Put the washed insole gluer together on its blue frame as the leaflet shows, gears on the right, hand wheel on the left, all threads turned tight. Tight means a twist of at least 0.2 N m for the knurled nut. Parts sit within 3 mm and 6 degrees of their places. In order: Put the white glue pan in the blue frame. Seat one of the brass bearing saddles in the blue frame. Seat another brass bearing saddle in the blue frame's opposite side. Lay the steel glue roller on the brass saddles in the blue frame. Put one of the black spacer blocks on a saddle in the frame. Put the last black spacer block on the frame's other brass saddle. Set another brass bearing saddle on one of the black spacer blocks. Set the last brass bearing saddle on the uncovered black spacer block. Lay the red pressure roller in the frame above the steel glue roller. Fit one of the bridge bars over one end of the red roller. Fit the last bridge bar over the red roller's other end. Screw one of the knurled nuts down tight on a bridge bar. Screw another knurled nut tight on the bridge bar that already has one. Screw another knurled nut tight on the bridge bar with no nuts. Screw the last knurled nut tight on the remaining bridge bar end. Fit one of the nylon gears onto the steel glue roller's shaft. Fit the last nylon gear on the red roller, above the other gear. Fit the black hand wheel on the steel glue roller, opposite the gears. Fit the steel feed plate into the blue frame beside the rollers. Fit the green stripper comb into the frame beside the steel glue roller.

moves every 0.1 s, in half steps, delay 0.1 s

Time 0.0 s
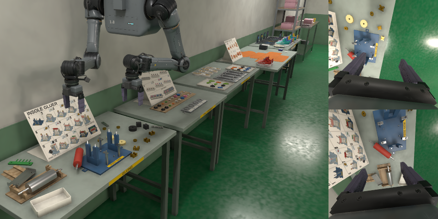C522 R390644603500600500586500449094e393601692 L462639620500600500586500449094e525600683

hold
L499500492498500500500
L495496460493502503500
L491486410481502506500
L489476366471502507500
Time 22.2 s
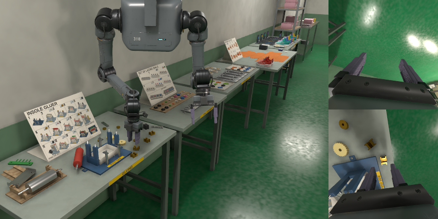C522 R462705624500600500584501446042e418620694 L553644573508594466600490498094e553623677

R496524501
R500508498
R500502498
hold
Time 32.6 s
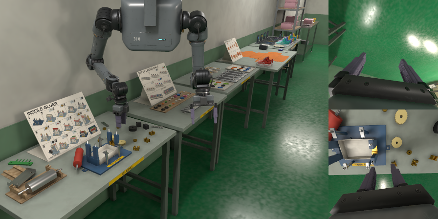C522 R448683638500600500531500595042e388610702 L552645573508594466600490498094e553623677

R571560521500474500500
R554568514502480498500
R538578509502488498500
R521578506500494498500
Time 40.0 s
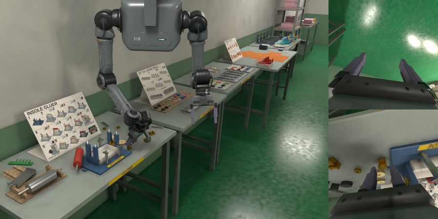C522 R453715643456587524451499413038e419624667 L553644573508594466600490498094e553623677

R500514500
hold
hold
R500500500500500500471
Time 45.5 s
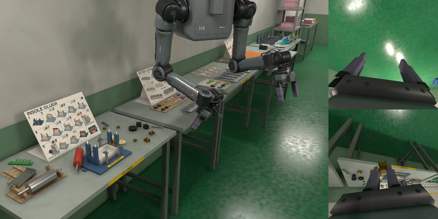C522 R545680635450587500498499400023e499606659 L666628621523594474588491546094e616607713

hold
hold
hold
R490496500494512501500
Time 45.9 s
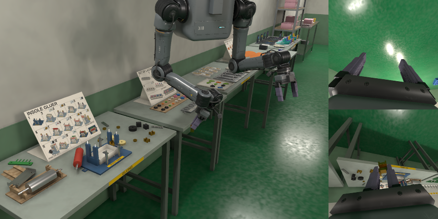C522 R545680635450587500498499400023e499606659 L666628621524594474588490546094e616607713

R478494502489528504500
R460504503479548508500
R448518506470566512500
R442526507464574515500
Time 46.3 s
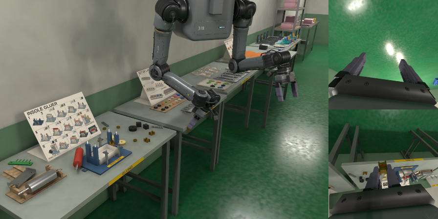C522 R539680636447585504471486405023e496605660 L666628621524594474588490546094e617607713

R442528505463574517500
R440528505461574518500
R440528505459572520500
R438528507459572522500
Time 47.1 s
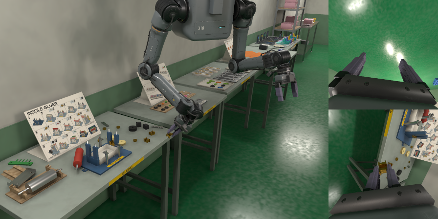C522 R510694639435573522428432512023e480603655 L666628621524594474588491546094e617607713

R442528505453564531500
R442530505451562532500
R442530505451560534500
R440528505452558536500
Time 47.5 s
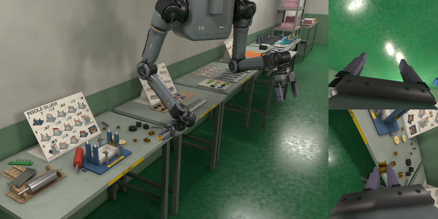C522 R499700640431566529459431560023e478602654 L666628621524594474588490546094e617607713

R442528505450558536500
R442528505448556538500
R442528507449554540500
R444528506449550540500
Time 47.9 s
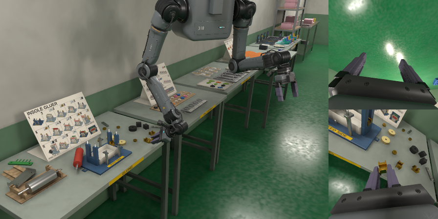C522 R484708641427557538517462591023e480603651 L666628621524594474588490546094e617607713

R446528504450546540500
R460520503461536532500
R476512500475522521500
R486506501488512510500
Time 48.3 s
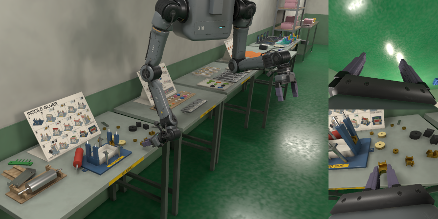C522 R474712642425550543548497588023e485605648 L666628621524594474588490546094e617607713

R496502501494504503500
hold
R500500500
hold
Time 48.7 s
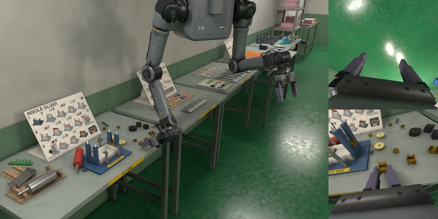C522 R474713642425550543549500587023e486605648 L666628621524594474588490546094e617607713

hold
R500510500500502502500
R500520500
R502524500
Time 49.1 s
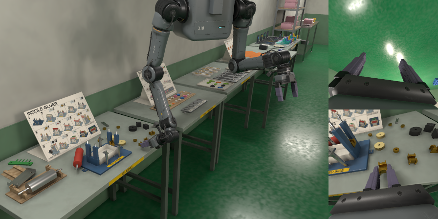C522 R474714642425549543550500587023e487606647 L666628621524594474588491546094e617607713

R500524502
R500522500
R500518500500500500519
R500510500
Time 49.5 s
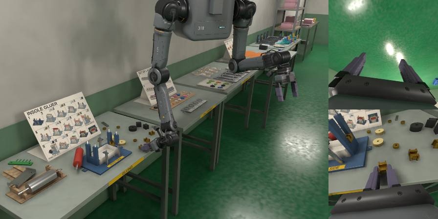C522 R474720642425549543550500587023e497607641 L666628621524594474588490546094e617607713

R500504500
hold
hold
hold
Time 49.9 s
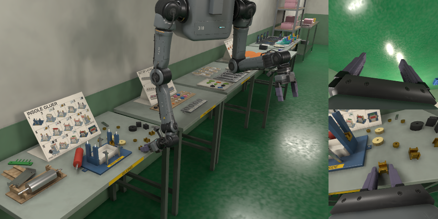C522 R474720642425549543550500587042e498607641 L666628621524594474588490546094e617607713

hold
hold
R500478498
R500458500499500496500
R493462505494500489500
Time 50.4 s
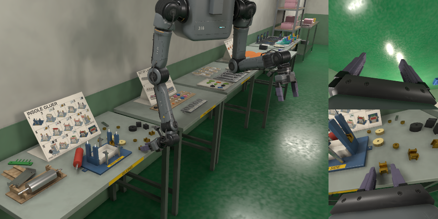C522 R474716642425551543550500587042e489606646 L666628621524594474588491546094e616607713

R495476505488500480500
R496486503482500469500
R494494503479500463500
R494496503479500461500
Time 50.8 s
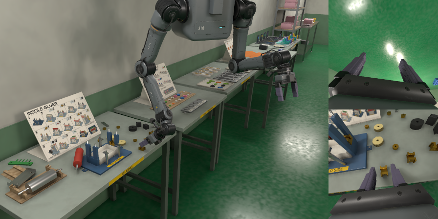C522 R473712643439570536550500587042e472599661 L666628621523594474588491546094e616607713

R498498500479500461500e466458582
R498498500477500462500
R498498502477500462500
R496496501477500462500
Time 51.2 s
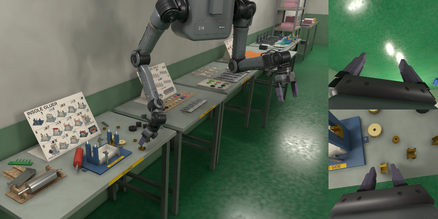C522 R473711643463590522550500586042e467589679 L666628621524594474588491546094e616607713

R498494500477500462500
R498494502479500461500
R500494502479500463500
R500496502482500471500
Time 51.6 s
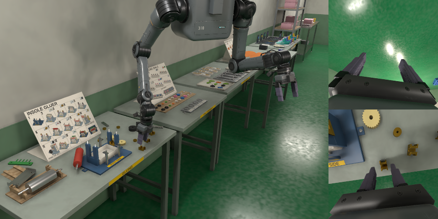C522 R472710643490599506550500587042e468582691 L666628621524594474588491546094e616607713

R500498502490500479500
R502498500496500489500
hold
R500500502500500498500
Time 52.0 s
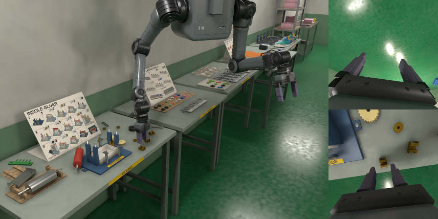C522 R472709643500600501550500587042e467580692 L666628621524594474588491546094e617607713

hold
hold
hold
R500518500
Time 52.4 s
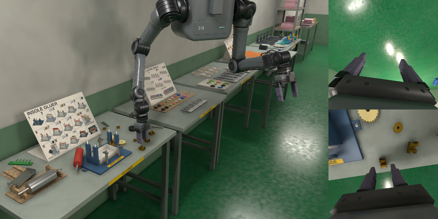C522 R472709643500600501550499587042e467580692 L666628621524594474588490546094e617607713

R498534502498498500500
R500540502
R500538500
R500532498
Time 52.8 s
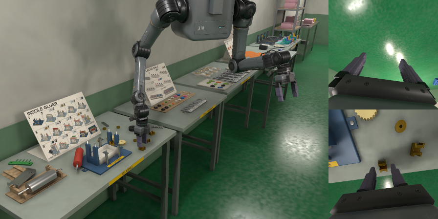C522 R472718643500600500549500587042e468584688 L666628621524594474588490546094e617607713

R498522500
R498512500
hold
R500500500
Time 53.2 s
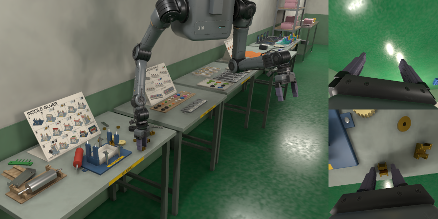C522 R472721643500600500549500587042e469586686 L666628621524594474588490546094e617607713

R500500500500500500468
hold
hold
hold
hold
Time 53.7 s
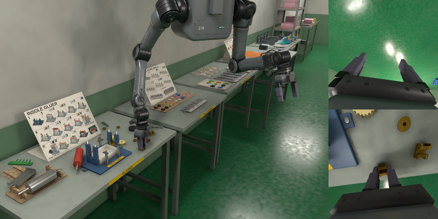C522 R472721643500600500549500587023e469586686 L666628621524594474588490546094e617607713

hold
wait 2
R500478500
R500452500e494474532
R494434499500506500500
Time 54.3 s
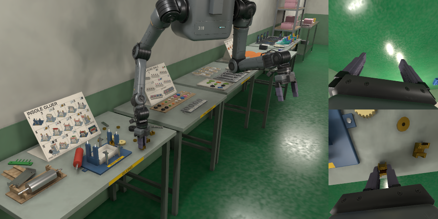C522 R472716643500600500549500587023e468583689 L666628621524594474588491546094e617607713

R488426492500516500500
R476428482500534500500
R464436472500554500500
R453444464500570500500
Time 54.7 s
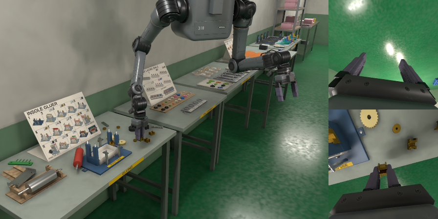C522 R467700639500600500570501572023e469577697 L666628621524594474588491546094e616607713

R443450458500582500500
R438454453500590498500
R436458451500594498500
R434462453502596500500e533552457
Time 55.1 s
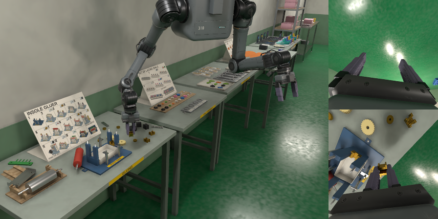C522 R453689629500600499599500512023e477584694 L666628621524594474588490546094e617607713

R434464453502596500500
R436468453500594500500
R434468451500594502500
R436470453500596500500
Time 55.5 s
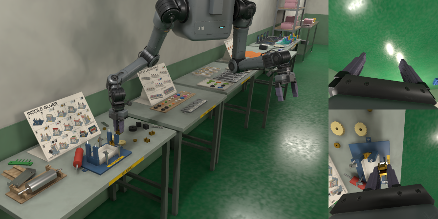C522 R439682619500600500582500443023e480594681 L666628621524594474588490546094e617607713

R436472451500596500500
R434474451502594500500
R434476451502594500500
R434482451500594502500e488516413
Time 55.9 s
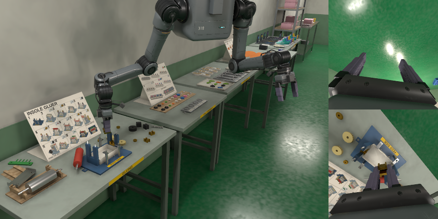C522 R424676608501600500522500403023e476600661 L666628621524594474588491546094e617607713

R439488455500590502500
R448498461500578500500
R455510468500564502500
R467532478500548502500
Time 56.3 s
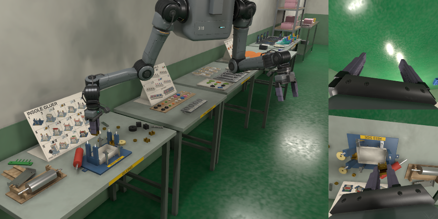C522 R412676600501600500463500407023e474601647 L666628621524594474588491546094e617607713

R479548484500532502500
R487550494500516502500
R494542499
R498526502498500502500
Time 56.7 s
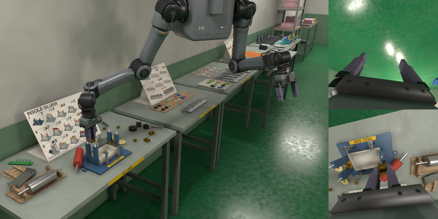C522 R409686597501600500449501414023e470600647 L666628621524594474588491546094e617607713

R500510502
hold
hold
hold
R500502498
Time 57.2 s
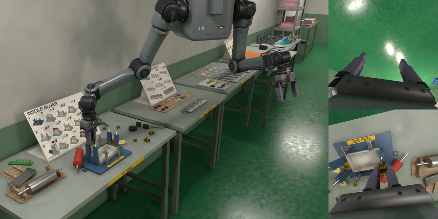C522 R409687598500600500449500414023e470600648 L666628621524594474588490546094e617607713

R500506498502500500500
R500508498
R500508498
R498508500
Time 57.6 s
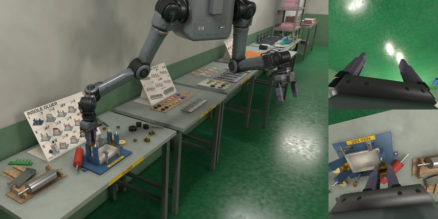C522 R409689597500600501449501414023e469599647 L666628621524594474588490546094e617607713

R498508500
hold
hold
hold
hold
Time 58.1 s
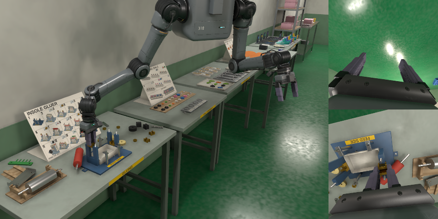C522 R409690597500600501449501414023e468599647 L666628621524594474588490546094e617607713

R502518500
R500536498
R500544500
R498546500
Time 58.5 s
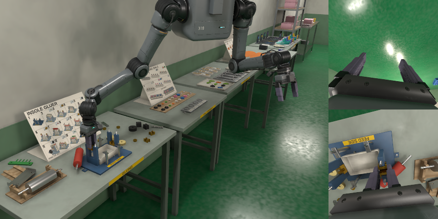C522 R409697597500600501449501414023e466598645 L666628621524594474588490546094e617607713

R500548500
R500544500
R498532500
R498518500
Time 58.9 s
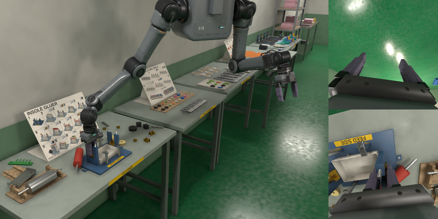C522 R409706597500600501449501414023e463596639 L666628621524594474588490546094e617607713

R498508500
hold
hold
R500500500
hold
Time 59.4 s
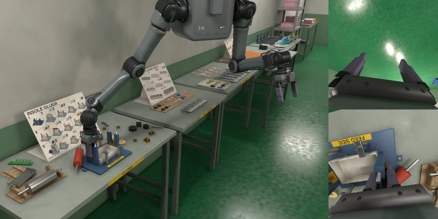C522 R409707597500600501449501414023e463596638 L666628621524594474588490546094e617607713

hold
hold
R500500500500500500510
R500500500500500500509
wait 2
R500498500
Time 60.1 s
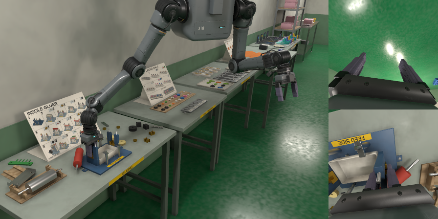C522 R409707597500600501449501414033e463596639 L666628621524594474588490546094e617607713

R498482500
R498460500
R500440500
R502426500
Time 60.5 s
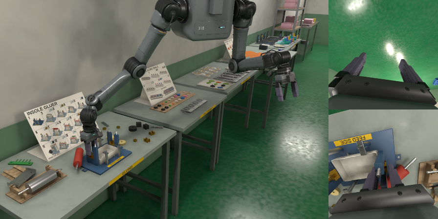C522 R409701597500600500449500414032e466598644 L666628621524594474588490546094e617607713

R500420500
R498422500
R500434500
R500452500
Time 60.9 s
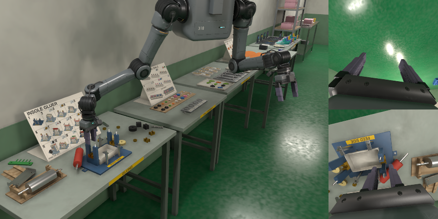C522 R409684597499600500449500414032e472601646 L666628621524594474588490546094e617607713

R502474500
hold
R500500500
hold
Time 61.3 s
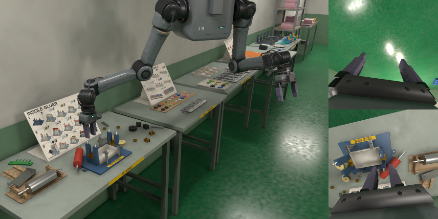C522 R409679597500600500449500414032e473601645 L666628621524594474588490546094e617607713

hold
B498496500
B493487500
B487476501
B482466501
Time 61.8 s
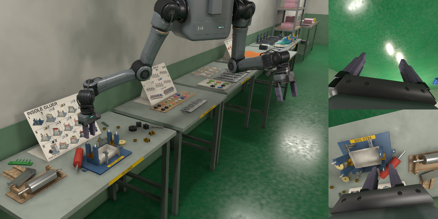C522 R405679597500600501449501414032e466601645 L662628621524594474588490546094e610607713

B478458501
R498498500 B475452501
B472447501
B470444501
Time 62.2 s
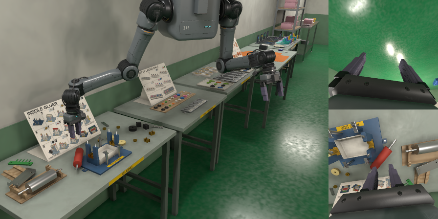C522 R383679596500600501449501414032e443601644 L640628621524594474588491546094e587607713

B470444502
B472446502
B474450501
B477456501
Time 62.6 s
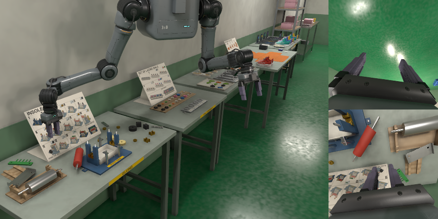C522 R355679595500600501450501414032e416601644 L612628622524594474588491546094e559607713

B480463501
B485472501
B490482500
hold
